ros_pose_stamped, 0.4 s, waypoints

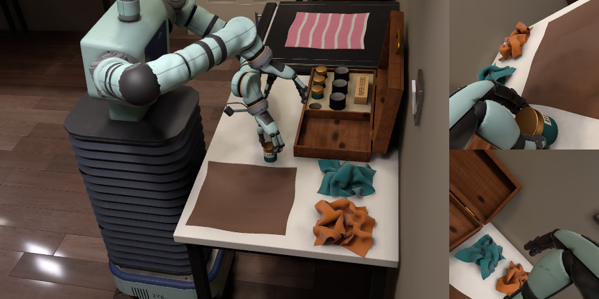R 524 -200 296, 0 0 -100, 100 0 0, 81, tips 13 -10 103, 18 89 104, 3 90 105. L 457 -107 45, 0 0 -100, -83 56 0, 34, tips 13 -14 105, 18 -61 105, 4 -61 105. Base. Camera 738 -1367 1087, -25 74 -62, 97 24 -10
right_pose: {position: {x: 0.5237, y: -0.2000, z: 0.2956}, orientation: {x: -0.707, y: -0.707, z: 0.000, w: 0.001}}
right_gripper: {position: 0.0806}
right_thumb: {thumb_x: 0.0126, thumb_y: -0.0103, thumb_z: 0.1033}
right_index: {index_x: 0.0178, index_y: 0.0890, index_z: 0.1043}
right_middle: {middle_x: 0.0034, middle_y: 0.0896, middle_z: 0.1053}
left_pose: {position: {x: 0.4567, y: -0.1069, z: 0.0454}, orientation: {x: 0.467, y: -0.884, z: -0.002, w: 0.000}}
left_gripper: {position: 0.0341}
left_thumb: {thumb_x: 0.0130, thumb_y: -0.0144, thumb_z: 0.1046}
left_index: {index_x: 0.0183, index_y: -0.0610, index_z: 0.1050}
left_middle: {middle_x: 0.0037, middle_y: -0.0612, middle_z: 0.1052}
base: {forward: 0.0000, left: 0.0000, turn_left: 0.000}

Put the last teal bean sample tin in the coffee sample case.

right_pose: {position: {x: 0.5237, y: -0.1999, z: 0.2956}, orientation: {x: -0.707, y: -0.707, z: 0.001, w: 0.000}}
left_pose: {position: {x: 0.4574, y: -0.1045, z: 0.0795}, orientation: {x: 0.469, y: -0.883, z: -0.002, w: 0.001}}
left_gripper: {position: 0.0190}
left_thumb: {thumb_x: 0.0139, thumb_y: -0.0314, thumb_z: 0.1011}
left_index: {index_x: 0.0177, index_y: -0.0498, index_z: 0.1022}
left_middle: {middle_x: 0.0040, middle_y: -0.0547, middle_z: 0.1035}
